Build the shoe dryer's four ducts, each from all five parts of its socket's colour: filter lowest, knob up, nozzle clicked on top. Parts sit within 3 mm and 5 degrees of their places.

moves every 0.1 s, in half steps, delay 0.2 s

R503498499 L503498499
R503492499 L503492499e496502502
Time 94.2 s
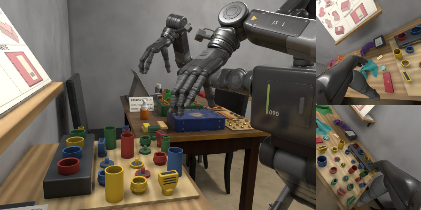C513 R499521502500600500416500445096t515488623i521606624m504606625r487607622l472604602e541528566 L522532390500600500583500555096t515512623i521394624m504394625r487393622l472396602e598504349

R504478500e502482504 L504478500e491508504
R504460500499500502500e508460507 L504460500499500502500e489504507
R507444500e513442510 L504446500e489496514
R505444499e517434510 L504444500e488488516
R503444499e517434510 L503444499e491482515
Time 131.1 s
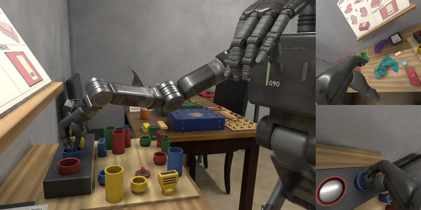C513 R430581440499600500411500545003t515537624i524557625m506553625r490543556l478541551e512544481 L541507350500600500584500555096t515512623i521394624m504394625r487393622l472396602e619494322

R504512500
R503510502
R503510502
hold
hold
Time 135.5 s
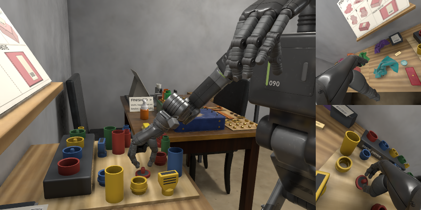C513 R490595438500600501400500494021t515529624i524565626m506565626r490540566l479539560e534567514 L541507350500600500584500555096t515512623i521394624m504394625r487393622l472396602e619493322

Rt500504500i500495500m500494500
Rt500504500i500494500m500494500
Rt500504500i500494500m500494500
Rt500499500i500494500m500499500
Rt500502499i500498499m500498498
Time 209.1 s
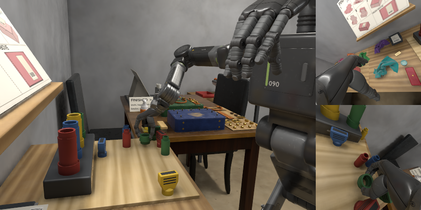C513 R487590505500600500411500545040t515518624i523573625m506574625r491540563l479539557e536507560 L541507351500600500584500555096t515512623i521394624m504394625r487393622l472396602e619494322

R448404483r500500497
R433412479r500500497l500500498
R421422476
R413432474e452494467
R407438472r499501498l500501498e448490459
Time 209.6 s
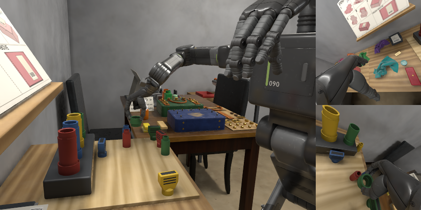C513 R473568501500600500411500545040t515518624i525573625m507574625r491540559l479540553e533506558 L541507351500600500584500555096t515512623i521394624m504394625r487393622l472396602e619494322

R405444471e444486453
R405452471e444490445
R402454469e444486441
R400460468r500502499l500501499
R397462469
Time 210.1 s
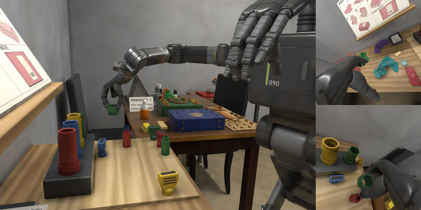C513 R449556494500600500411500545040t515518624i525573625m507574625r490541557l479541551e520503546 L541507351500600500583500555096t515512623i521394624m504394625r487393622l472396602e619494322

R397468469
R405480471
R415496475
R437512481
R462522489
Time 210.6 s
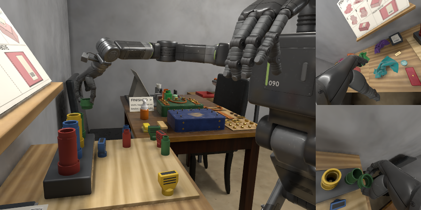C513 R425550486501600500411501545040t515518624i525573625m507574625r490542556l478542551e508501526 L541507350500600500584500555096t515512623i521394624m504394625r487393622l472396602e619493322

R486522496
R498512499
hold
hold
R503496499
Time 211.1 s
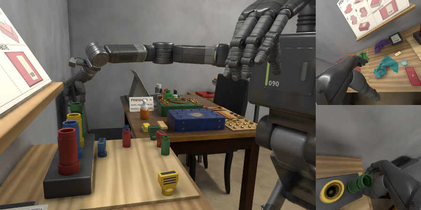C513 R419554485500600500411500545040t515518624i525573625m507574625r490542556l478542551e506503521 L541507351500600500584500555096t515512623i521394624m504394625r487393622l472396602e619493322

hold
hold
R504496500
hold
hold
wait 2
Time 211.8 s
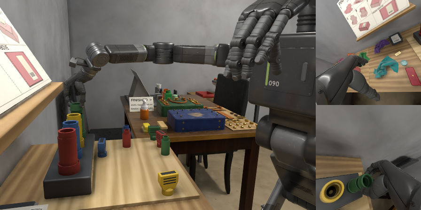C513 R419554485500600500411500545040t515518624i525573625m507574625r490542556l478542551e506503521 L541507350500600500584500555096t515512623i521394624m504394625r487393622l472396602e619493322

R501498498
R501500498
R501504498e497496493
R503508499
R503508499
R504510500
R503508502
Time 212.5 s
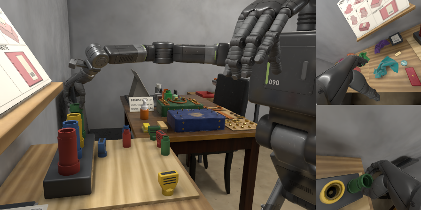C513 R419556485500600500411500545040t515518624i525573625m507574625r490542556l478542551e506503521 L541507350500600500584500555096t515512623i521394624m504394625r487393622l472396602e620493322

R503508502
R502508501i497485496
R503508499
R503508499
R503506499
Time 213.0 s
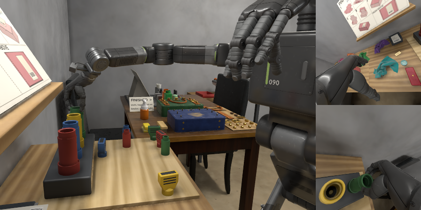C513 R419559485500600500411500545040t516518624i523573625m506574625r490542556l478542551e506504521 L541507350500600500583500555096t515512623i521394624m504394625r487393622l472396602e620493322

hold
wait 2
R502502501t501515497i499493498m500492498
R503498499t500501500i500501500m500500501
Rt500499500m500501500
R503496499t500499500i500502500m500502500
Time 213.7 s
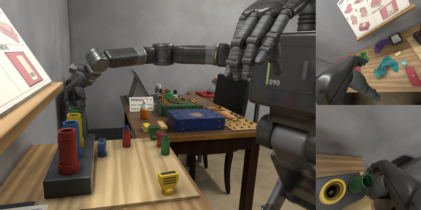C513 R419559485499600500411499545041t515517624i523572625m506573625r490542556l478542551e506504521 L541507350500600500584500555096t515512623i521394624m504394625r487393622l472396602e620493322

Rt500499500i500502500m500502499
R503492502t500498500i500503500m500503500
R503470502500498500500t500493500i500508500m500508500r500500503l500499503
R502448508500494500500t500494500r500499504
R499442529500484500500t500497500m500505500r500497504l501498506
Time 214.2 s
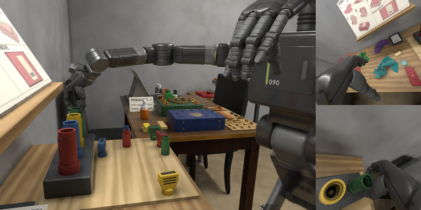C513 R419558485500600500411500545050t515513624i523577625m506578625r490542557l478541551e506504521 L541507351500600500584500555096t515512623i521394624m504394625r487393622l472396602e620493322

R497458556500474500500r500499505l500499503
R495498574500466500500
R494540576500464500500r500500504l500500502
R496580565500468500500r500500502
R496598546500476500500r500500502
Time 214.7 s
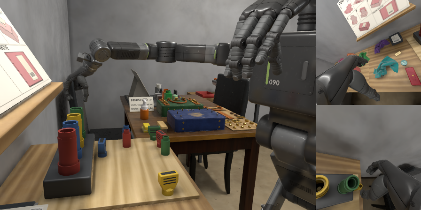C513 R417554498500600500403500524058t515510624i523583625m506583625r490541563l478540556e511503531 L541507351500600500584500555096t515512623i521394624m504394625r487393622l472396602e620493322

R500602528500486500500l500500502e504526505
R502592513499492502500r500500501
R504574505
R503552502
R502526501
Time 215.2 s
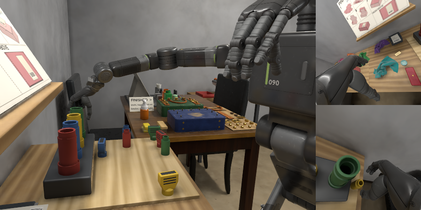C513 R417577505500600500401500511058t515510624i523583625m506583625r490540566l478540559e512510533 L541507350500600500584500555096t515512623i521394624m504394625r487393622l472396602e620493322

R503508499l501499501
hold
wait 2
Rt500505500i500495500m500495500
R502502501
R503520499t500505500i500495500m500495500
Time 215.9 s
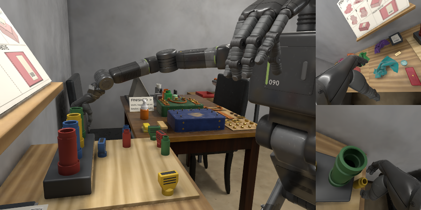C513 R417581506500600500401500512058t515510624i523583625m506583625r490540566l479539560e512512532 L541507350500600500584500555096t515512623i521394624m504394625r487393622l472396602e620493322

R503538499t500504500i500495500m500495500
R504542498t500504500i500495500m500495500
R503532499t500504500m500495500
R503514499t500504500i500496500m500495500
R503504499t500504500i500496500m500495500
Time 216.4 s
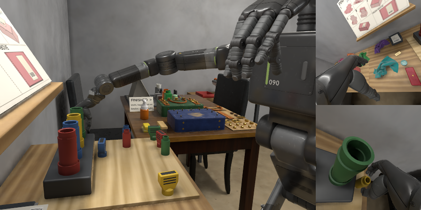C513 R417588506500600500401500512042t515517624i523574625m506575625r490540566l479539560e511515530 L541507350500600500584500555096t515512623i521394624m504394625r487393622l472396602e620493322

Rt500504500i500496500m500495500
Rt500504500i500496500m500495500
Rt500504500i500496500m500495500
Rt499500500i500496500m500499500
Rt500506499i500499500m500497499l500500499
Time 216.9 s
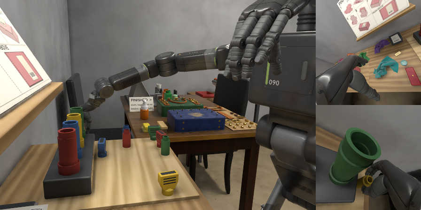C513 R417590506500600500401500512031t515522625i523568625m506568626r490540566l479539560e511515530 L541507351500600500584500555096t515512623i521394624m504394625r487393622l472396602e620493322

R503482499t501517496i499495499m500492497r500500498l500501498
R503458499t503528492i499490497m499488495r500500497l501500497
R501428498t503529491i499487496m499486494l501500497
R504408498t502529491i499486496m499484494r500500497l501500497
R504394493t502528491i498486496r500500497e506458517
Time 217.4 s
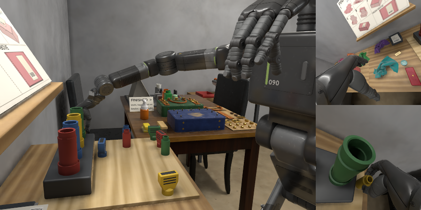C513 R416583506500600500401500512028t516524624i524567625m506567625r490540563l479539557e512513532 L541507351500600500584500555096t515512623i521394624m504394625r487393622l472396602e620493322

R505386491l500500498
R505384487r500500497l500500498
R507386485
R506388478r500501497l500501498
R507386469
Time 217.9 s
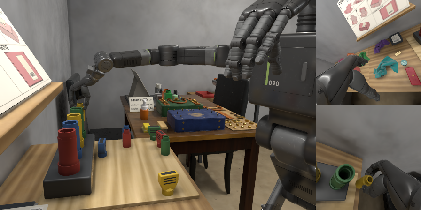C513 R417557503500600500401500512028t516524624i524567625m506566626r490540559l479539554e513504535 L541507350500600500584500555096t515512623i521394624m504394625r487393622l472396602e620493322

R511396455
R514404441r499501498l500501499
R517428421e484470465
R520460405e482474459
R522494394r500502499l500501499
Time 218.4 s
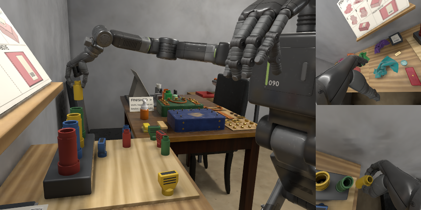C513 R419533491500600500401500512028t516524624i524567625m506566626r490542557l478541552e510497530 L541507351500600500584500555096t515512623i521394624m504394625r487393622l472396602e620493322

R523518395
R521526403
R519534418
R515536439
R509534466
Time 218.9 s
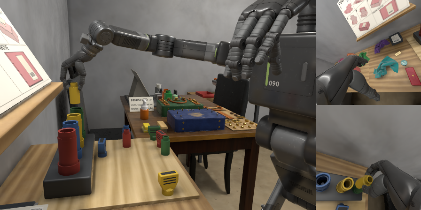C513 R424537467500600500401500512028t516524624i524567625m506566626r490543556l478542551e506496519 L541507350500600500584500555096t515512623i521394624m504394625r487393622l472396602e619493322

R504522486
R503510495
hold
hold
hold
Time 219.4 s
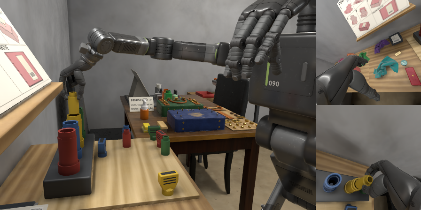C513 R425542462500600500401500512028t516524624i524567625m506566626r490543556l478542551e505498517 L541507350500600500584500555096t515512623i521394624m504394625r487393622l472396602e619493322

R502498501
R500500500
R500502500
R503506499
R503508499
R503508499
R503506499
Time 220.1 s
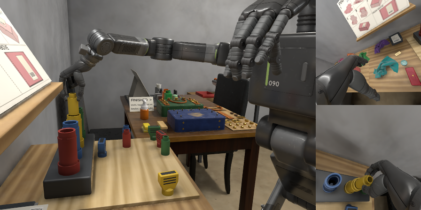C513 R425544462500600500401500512028t516524624i524567625m506566626r490543556l478542551e505499517 L541507350500600500584500555096t515512623i521394624m504394625r487393622l472396602e619493322

R503508499
R503512499
R503514499
R502516501
R503520502
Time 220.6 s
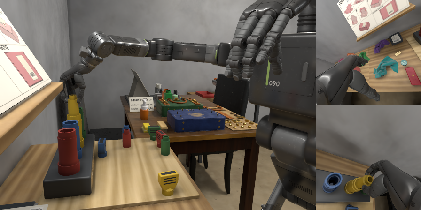C513 R425545462499600500401499512027t515524624i523567625m506567625r490543556l478542551e505500517 L541507350500600500584500555096t515512623i521394624m504394625r487393622l472396602e619494322

R503522502
R502524504
R501524503
R501526503
R502526504
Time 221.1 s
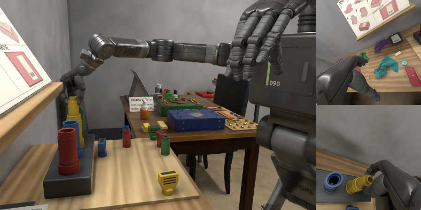C513 R425547462499600499401499511027t515524624i523567625m506566625r490543556l478542551e505501517 L542507350500600500584500555096t515512623i521394624m504394625r487393622l472396602e619494322

R502526504
R502524504t501529491i498486496m500486495
hold
hold
hold
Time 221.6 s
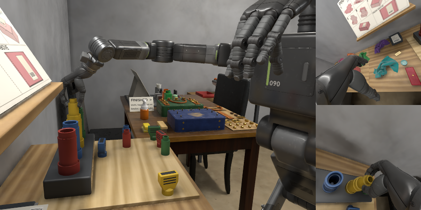C513 R425549462499600499401499511027t515524624i523567625m506566625r490543556l478542551e505501517 L542507350500600500584500555096t515512623i521394624m504394625r487393622l472396602e619494322

R502510501t500515496i499493498m500493498e499492497
R502502501t501500500i500499500m500499500e499492497
R502500501t500499500i500501500m500501500
R502498501t500499500i500502500m500502500
Rt500499500i500503500m500502500
R504490500t500498500i500503500m500503500
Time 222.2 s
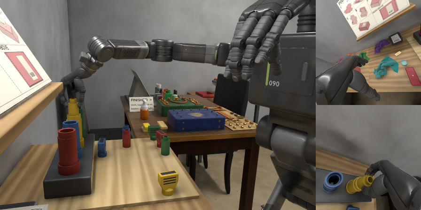C513 R424549462500600500401500512032t515521625i524568625m506568625r490543556l478542551e505500517 L541507350500600500583500555096t515512623i521394624m504394625r487393622l472396602e619494322

R504472500t500493500i500508500m500509500r500498504l500499503
R504448500t500492500i500510500m500511500
R509424508r500498507l501498506
R520420521500498500500t500497500m501504500r500500504l500499503
R538458546500496500500r500500504l500500503
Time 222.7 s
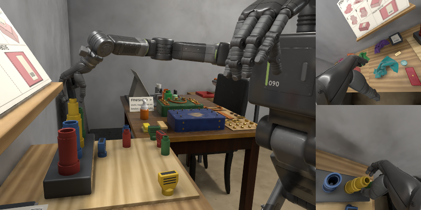C513 R425541463500600500401500512050t515514625i524579625m506579625r490541560l478540554e505498517 L541507350500600500584500555096t515512623i521394624m504394625r487393622l472396602e619493322

R554512565500494500500r500500502l500500502
R561552576501492498500r500500502e545522592
R561564576501492498500r500500502e550522591
R559568573500492500500t500501500l501500501e553522583
R558566570500494500500r500499501
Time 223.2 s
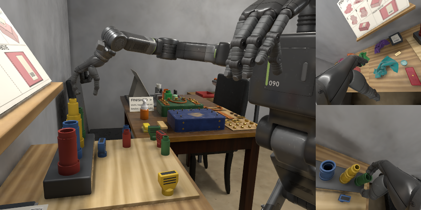C513 R436543478500600500400500506052t515513625i524580625m507580625r490541565l478540558e514499536 L541507351500600500584500555096t515512623i521394624m504394625r487393622l472396602e619494322

R558564570500494500500r500499501
R560566571500494500500l500499501
R560566571498492499500
R559566573499492497500
R557564572501494498500
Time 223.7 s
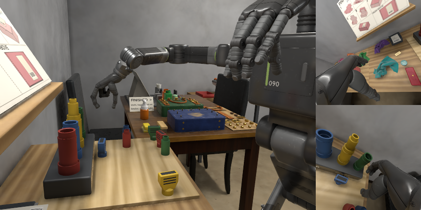C513 R450560496499600500400499501051t515513625i524580625m507580625r490540566l479539559e529505554 L541507350500600500584500555096t515512623i521394624m504394625r487393622l472396602e619494322

R557564569500494500500
R552562564500494500500
R544554555500494500500
R531542537
R521532524500498500500
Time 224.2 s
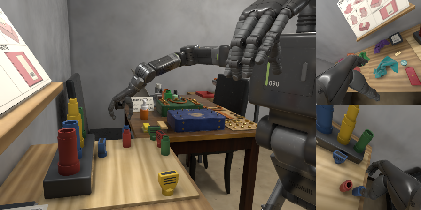C513 R463576513500600500400500495051t515513625i524580625m507580625r490540566l478539560e544505565 L541507351500600500584500555096t515512623i521394624m504394625r487393622l472396602e619494322

R509518508
R503506502
hold
hold
hold
hold
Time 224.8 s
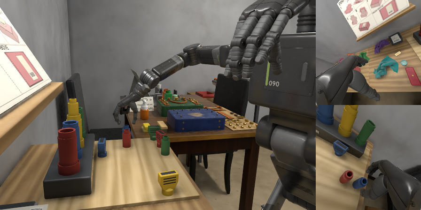C513 R465581516500600500400500494051t515513625i524580625m507580625r490540566l478539560e546505566 L541507351500600500583500555096t515512623i521394624m504394625r487393622l472396602e619494322

hold
R499498497
hold
R499498497
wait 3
R501520498t500505500i500495500m500495500
R501540498
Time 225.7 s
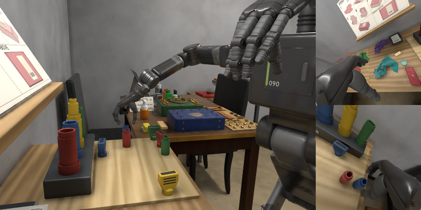C513 R465581516500600500400500494051t515513625i524580625m507580625r490540566l478539560e546505566 L541507351500600500584500555096t515512623i521394624m504394625r487393622l472396602e619494322

R503546499t500505500i500495500m500495500
R501534498t500505500i500495500m500495500
R501518498i500496500m500495500
Rt500504500i500496500m500495500
Rt500505500i500496500m500495500
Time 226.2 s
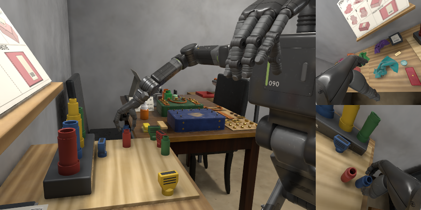C513 R465590516500600500400500494037t515520625i524572625m507572625r490540566l478539560e542505564 L541507351500600500584500555096t515512623i521394624m504394625r487393622l472396602e619494322

Rt500505500i500496500m500495500
Rt499500499i500496500m500499499
Ri500498500m500500499
Rt500513497i500496499m500494498r500500499l500500499
R501484498t502525494i499492498m499489497r500500497l501500497
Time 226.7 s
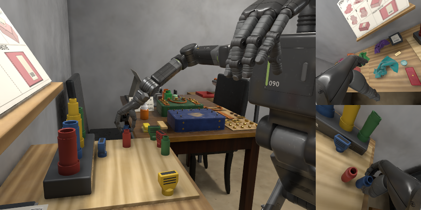C513 R465590516500600500400500494032t515521624i524568625m507569625r490540566l478539560e542505564 L541507351500600500584500555096t515512623i521394624m504394625r487393622l472396602e619494322

R500460496t504532490i498488496m499485495
R497430489t503529491r500500497l501501497
R492410481i498487496m500484494r500500497l501501497e513500510
R486398468t502524493i499489497m500485495r500500497e501504503
R479398453t501520495i499492498m500488496r500500497l500500498e480506490
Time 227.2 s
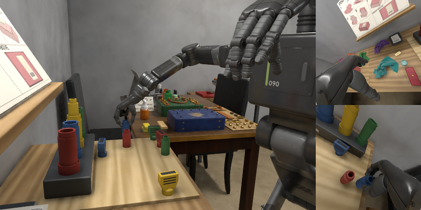C513 R464578514500600500400500494028t516525624i523567625m506569626r490540562l479540556e545505565 L541507351500600500584500555096t515512623i521394624m504394625r487393622l472396602e619494322

R473406437r500500497l500500498
R467414427l500500498
R463424417t501521494r500501498l500501498
R460432411
R457440404
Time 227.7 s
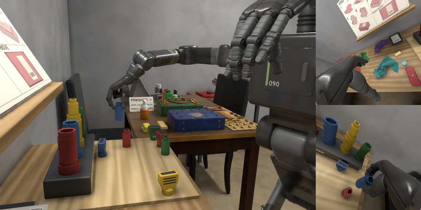C513 R457556499500600500400500494028t516525625i524567625m506568626r490540558l479540552e535505559 L541507351500600500583500555096t515512623i521394624m504394625r487393622l472396602e619494322

R455448403r499501499l500501499
R456456402e427480424
R456458399e431478417
R454462398r500501499e436478413
R455466396e442482402
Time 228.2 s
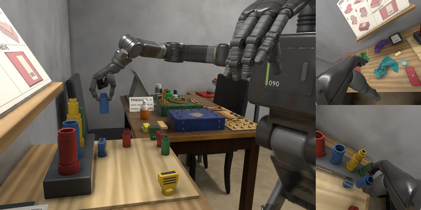C513 R446544475500600500400500494028t516525625i524567625m506568626r490541557l478542551e517501541 L541507351500600500584500555096t515512623i521394624m504394625r487393622l472396602e620493322

R455470396e449482399
R453474395t501523493i499490497m499487495r500501499e454484393
R458484403t502526492i499489497m499486495e464488397
R462496412t502529490i498487496m500484494
R472512434
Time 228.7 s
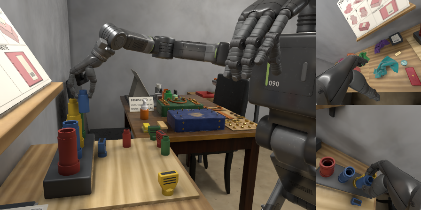C513 R434538449501600500400501494028t516525624i524567625m506568626r490543556l478542551e505497515 L541507350500600500583500555096t515512623i521394624m504394625r487393622l472396602e619494322

R482522459
R494520483
R499510497
hold
hold
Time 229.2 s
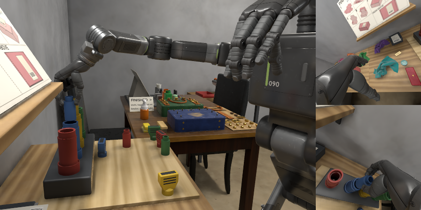C513 R430542439500600500400500494028t516525624i524567625m507569626r490543556l478542551e502498505 L541507350500600500584500555096t515512623i521394624m504394625r487393622l472396602e619494322

hold
R503498499
hold
R504498500
hold
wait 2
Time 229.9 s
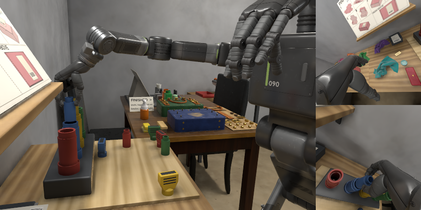C513 R430542439500600500400500494028t516525624i524567625m507569626r490543556l478542551e502498505 L541507350500600500584500555096t515512623i521394624m504394625r487393622l472396602e619494322

hold
R503500499
R503504499
R503506499
R502508501
R502508501
R502508501
